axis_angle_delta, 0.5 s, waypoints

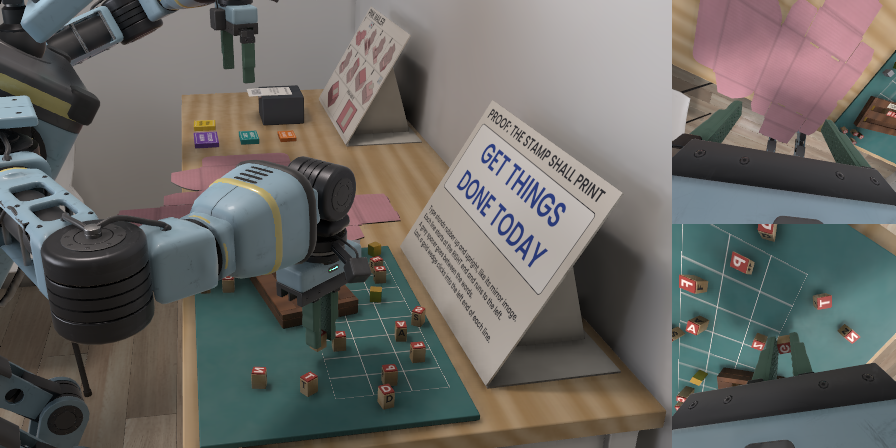R 430 -454 54, 1 0 -100, -92 -38 -1, 17. L 520 137 273, 0 0 -100, 0 -100 0, 110. Base. Camera 74 -1271 620, 38 83 -41, 91 -42 1

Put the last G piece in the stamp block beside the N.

right position: 0.9 3.2 3.2; rotation: 0.00 -0.01 -1.00 27.3; gripper: 1.4
left position: 0.0 0.0 0.0
